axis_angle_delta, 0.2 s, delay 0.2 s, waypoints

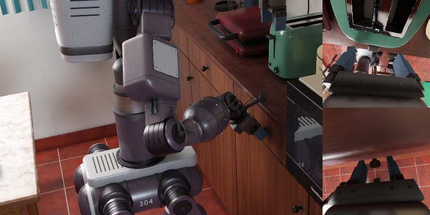R 404 -259 751, 67 0 -74, 0 -100 0, 50. L 545 -77 1061, 0 0 -100, 0 -100 0, 94. Camera -241 -1704 1670, 19 87 -45, 96 -26 -10

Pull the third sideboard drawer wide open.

right position: 0.7 0.0 -0.2; rotation: -0.23 0.97 0.11 0.7; gripper: 1.0
left position: 0.0 0.0 0.0
